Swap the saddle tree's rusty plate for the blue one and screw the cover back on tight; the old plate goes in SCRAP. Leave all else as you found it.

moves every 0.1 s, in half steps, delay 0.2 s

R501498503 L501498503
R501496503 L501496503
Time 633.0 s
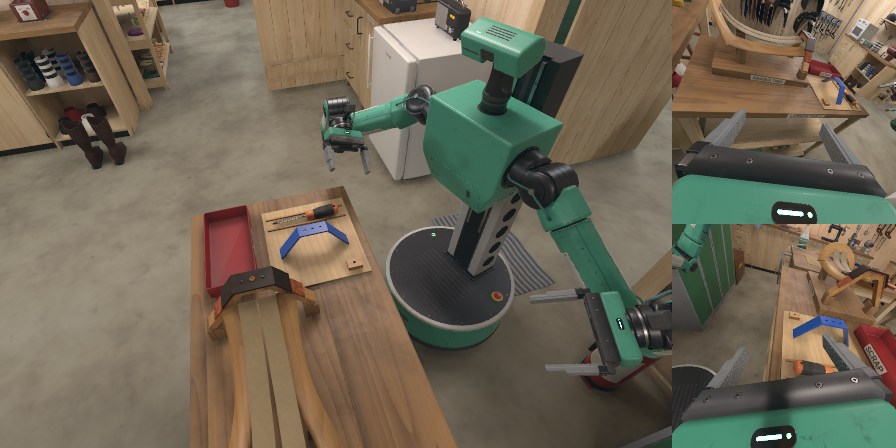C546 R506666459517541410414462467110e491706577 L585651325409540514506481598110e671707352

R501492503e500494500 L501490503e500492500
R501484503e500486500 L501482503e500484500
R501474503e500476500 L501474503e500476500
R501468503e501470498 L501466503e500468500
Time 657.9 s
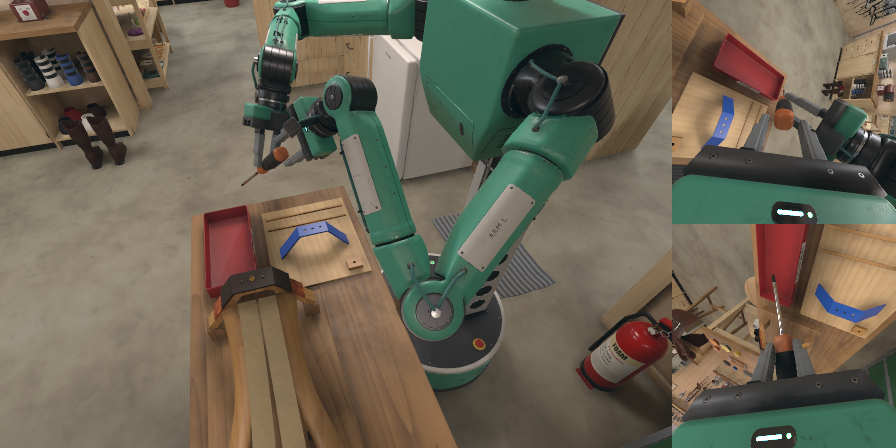C546 R455628417480583448573548548027e467587538 L467614411435570530465438570044e536633330

L479522511
L490512505
hold
hold
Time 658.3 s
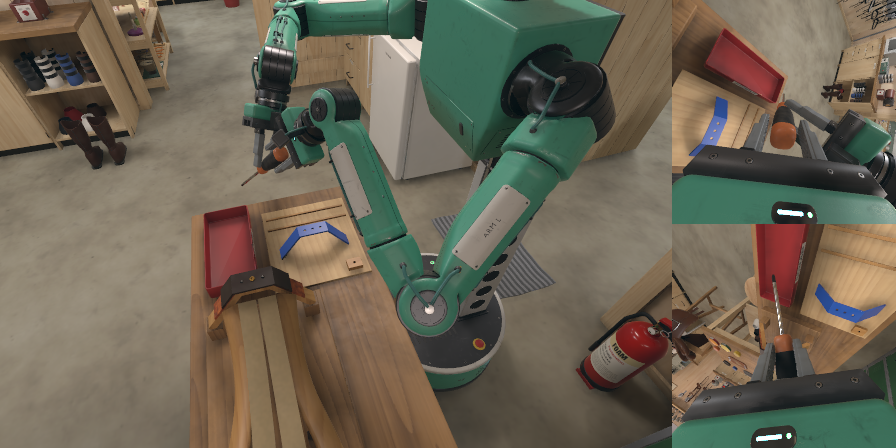C546 R455628417480583448573548548027e467587538 L461620414435570529463437569044e536636333

hold
L502498501500500500470
hold
hold
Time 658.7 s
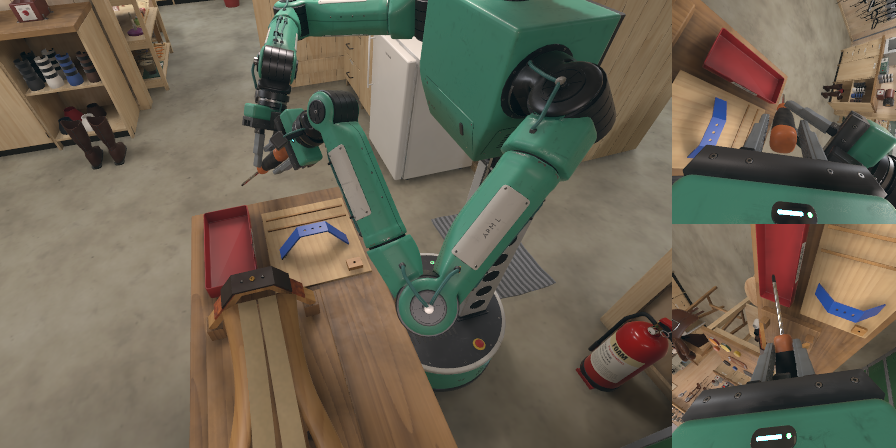C546 R455628417480583448573548548027e467587538 L460621414434570529464437569044e536636333

L503498502
hold
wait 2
R503498499500500500539
hold
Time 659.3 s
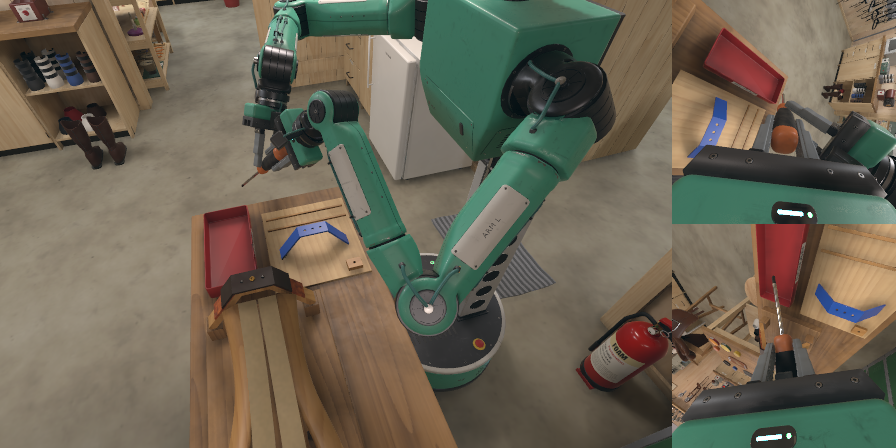C546 R455628417480583448573548548027e467587538 L460621414435570529463437569029e536636333

hold
hold
hold
hold
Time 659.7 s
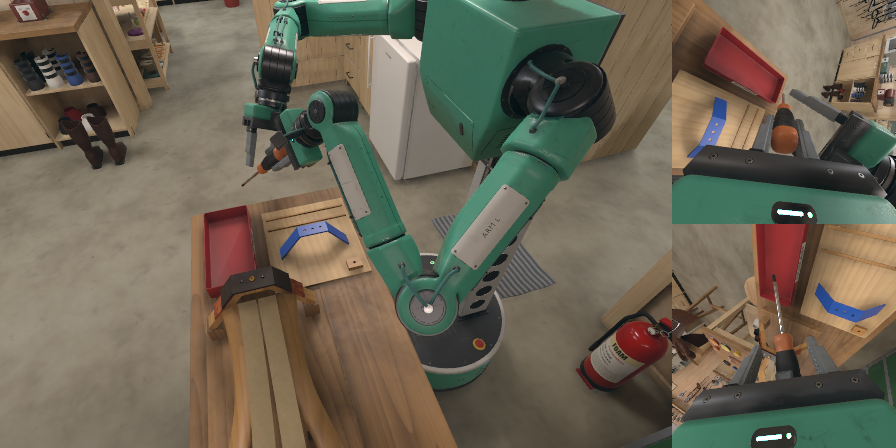C546 R455628416480583448573548548066e467587538 L460621414435570529464437569029e536636334

R506490506
R509476515
R512460526502496504500
R513452536506490509500
R511464535508482514500 L504494493494506501500
R505486522510476518500 L504486482485516502500
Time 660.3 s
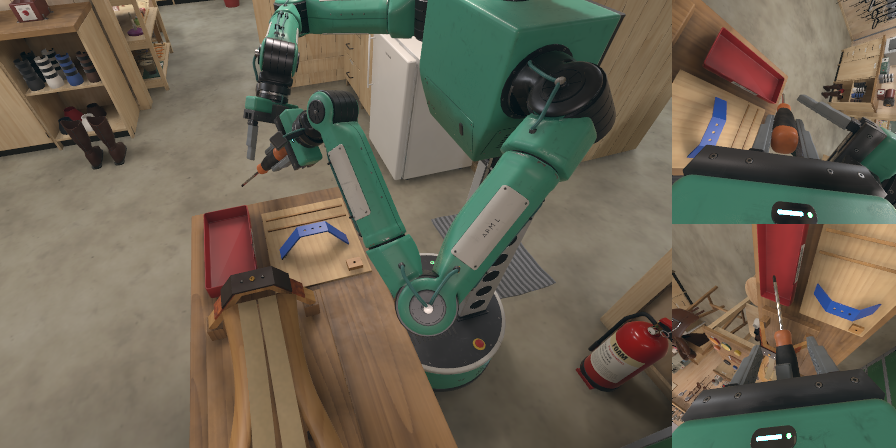C546 R456623419480583448573549549066e468585541 L460621414435570529464437569029e536636334

R500508512514474520500 L503476464472528504500
R497516505514472523500 L504470451459542505500
R498518503514472523500 L506464445451554507500
R500518504514472523500 L506462445447560505500
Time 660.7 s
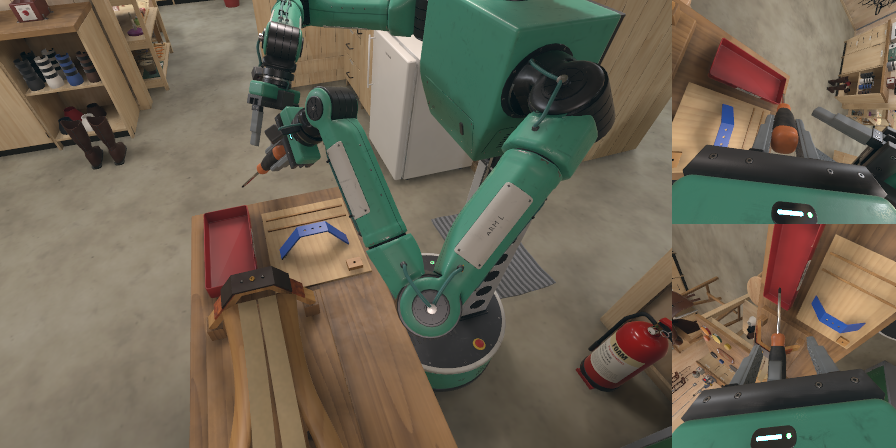C546 R457620425477584451558552563066e469581544 L461619411437572528472445579029e535631329

R500518507512472522500 L505462447447564505500
R499518506512472522500 L502464447447566505500
R498518503512474522500 L501468449450568505500
R498518499514472523500 L498470450451570503500
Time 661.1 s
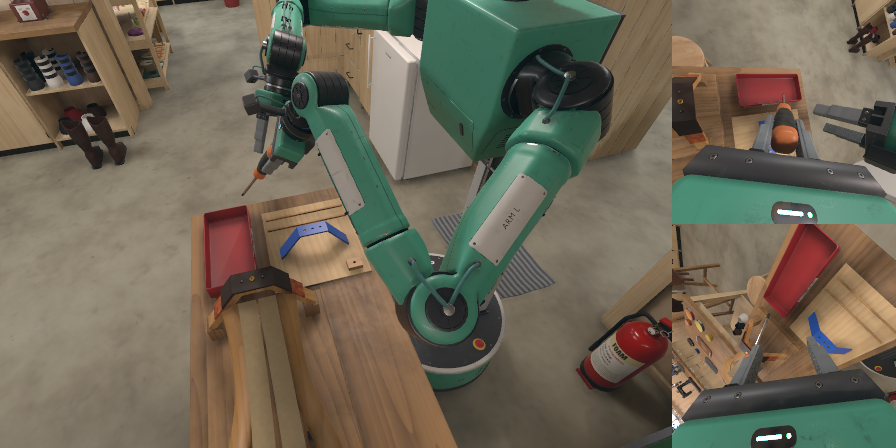C546 R456624426473585454534553578066e469581544 L461611399445580525512478597029e534615318

R499518497514472523500 L499470452454572502500
R500518496512472522500e496492488 L498472454457572502500
R501516494512472522500 L497474456460574501500
R501516494512474522500 L496474457461574499500
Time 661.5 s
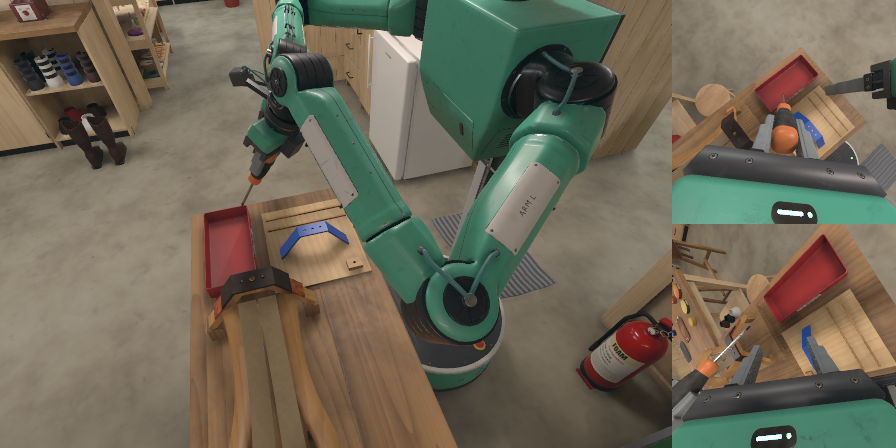C546 R455628426469584457509548587066e468580542 L461605388455587520558512580029e535602312

R502516489512474522500 L496476457462576498500
R503518488512472522500 L495478459464578497500
R502518485512472522500 L493482461468578495500
R503518483512472522500 L493484461470578496500e498454496
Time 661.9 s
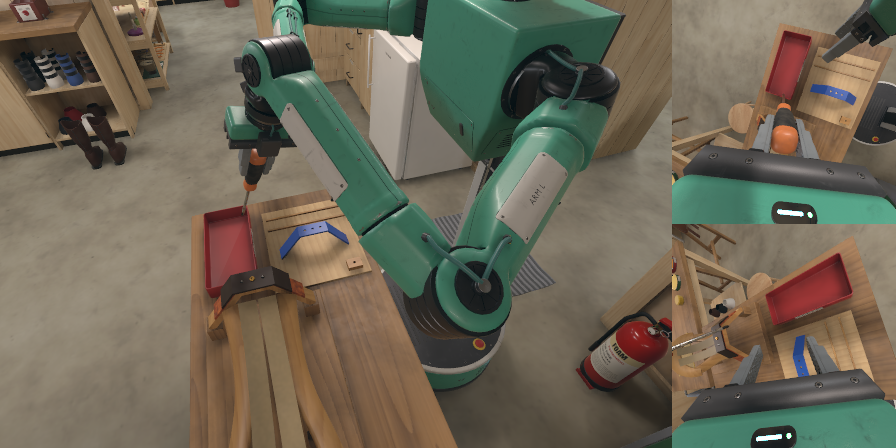C546 R455632424464583458484539591066e467579539 L459600379466593515590528533029e535592310

R504516482514472523500 L492486463473580495500e497452498
R507516481514472523500 L494488464475582494500e499446497
R505516480512472522500 L493492465477582491500
R504516482512474522500 L491494464480582490500
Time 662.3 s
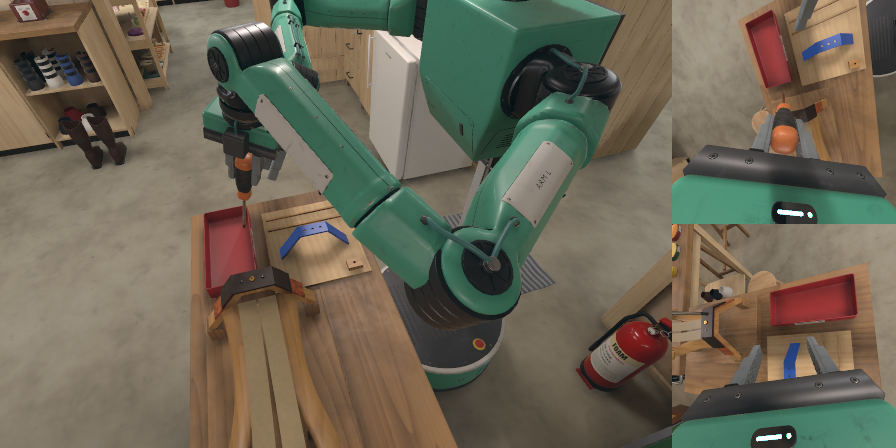C546 R455636420460581458460526588066e466578535 L457597370477597510593525473029e534583310

R503516483512474522500 L491502469481582489500e493450507
R503514483511476521500 L490504470484582488500e496436507
R504510486509480515500 L493508470487578490500e492458509
R504506490505486510500 L493516472490572489500e491472511
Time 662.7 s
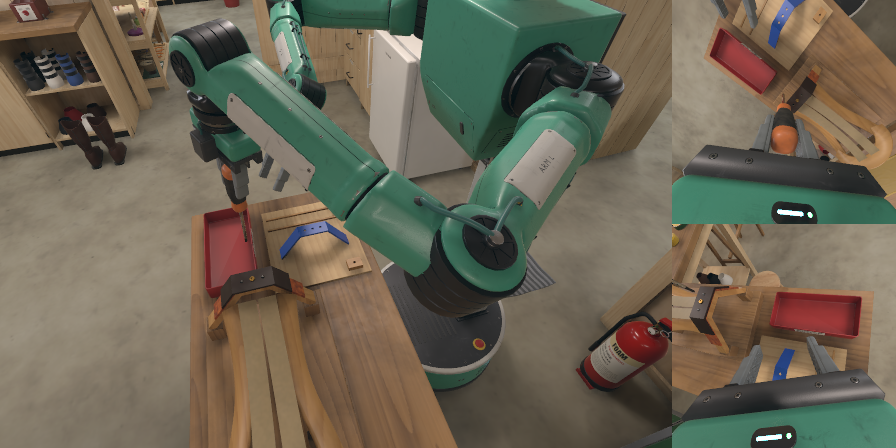C546 R456640416455579457440510580066e465577529 L455597363489599506562511422029e533575310

R503504495503492507500 L497522475494556491500e493482507
L502526478496532495500
L504520486
L504508493
